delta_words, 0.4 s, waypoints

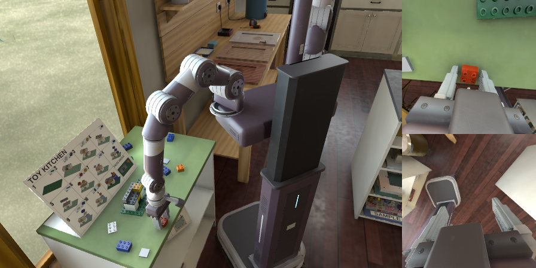R 522 640 1349, 0 100 0, 91 0 41, 94. L -200 926 676, 1 100 0, 43 0 90, 46. Base. Camera 945, -3 60 80, 100 5 0

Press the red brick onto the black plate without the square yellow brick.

R right 0 L down 1 away 1 tipaway 0 close 46 B500500500
